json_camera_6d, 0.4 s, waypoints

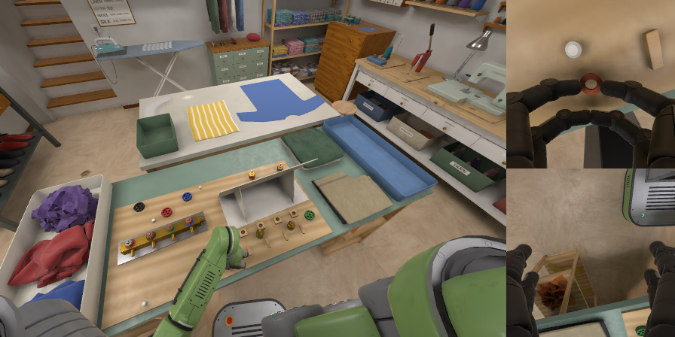R 486 398 540, 0 65 76, -99 8 -7, 126, tips 18 -74 147, 18 74 147, -18 74 147, -18 -74 147. L -84 374 737, 0 64 76, 100 5 -4, 17, tips 18 16 131, 18 -17 131, -18 -6 130, -18 6 130. Base. Camera 828, 0 -65 -76
{"right": {"position": [0.486, 0.398, 0.540], "rotation": [0.101, 0.756, -0.646, -0.995, 0.077, -0.066], "gripper": 0.126, "thumb": [0.018, -0.074, 0.147], "index": [0.018, 0.074, 0.147], "middle": [-0.018, 0.074, 0.147], "ring": [-0.018, -0.074, 0.147]}, "left": {"position": [-0.084, 0.374, 0.737], "rotation": [0.066, -0.763, 0.643, 0.998, 0.050, -0.044], "gripper": 0.017, "thumb": [0.018, 0.016, 0.131], "index": [0.018, -0.017, 0.131], "middle": [-0.018, -0.006, 0.130], "ring": [-0.018, 0.006, 0.130]}, "base": [0.000, 0.000, 0.000]}

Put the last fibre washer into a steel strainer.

{"right": {"position": [0.486, 0.398, 0.541], "rotation": [0.101, 0.756, -0.647, -0.995, 0.077, -0.066], "gripper": 0.126, "thumb": [0.018, -0.074, 0.147], "index": [0.018, 0.074, 0.147], "middle": [-0.018, 0.074, 0.147], "ring": [-0.018, -0.074, 0.147]}, "left": {"position": [-0.210, 0.288, 0.749], "rotation": [-0.257, -0.738, 0.624, 0.966, -0.195, 0.167], "gripper": 0.002, "thumb": [0.018, 0.013, 0.129], "index": [0.018, -0.010, 0.128], "middle": [-0.018, -0.002, 0.128], "ring": [-0.018, 0.002, 0.128]}, "base": [0.000, 0.000, 0.000]}
